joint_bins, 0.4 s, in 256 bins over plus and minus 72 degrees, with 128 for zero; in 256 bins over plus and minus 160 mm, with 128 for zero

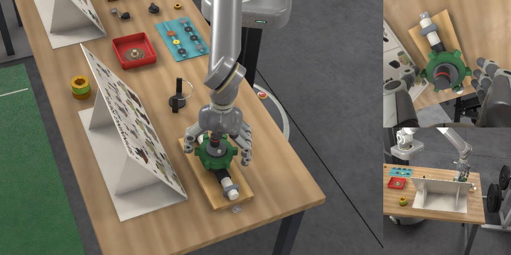R joints 7 40 12 82 -27 69 -106, 692 6 95, 0 1 -100, -6 100 1, 130, tips 0 -78 176, 30 75 178, 0 75 178, -30 75 178. Torso joints 720. Camera 1629 29 1272, -65 -7 -76, -14 99 3

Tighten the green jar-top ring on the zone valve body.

139 129 144 130 115 128 57 219 128 128 128 128 128 128 128 128 128 128 128 128 128
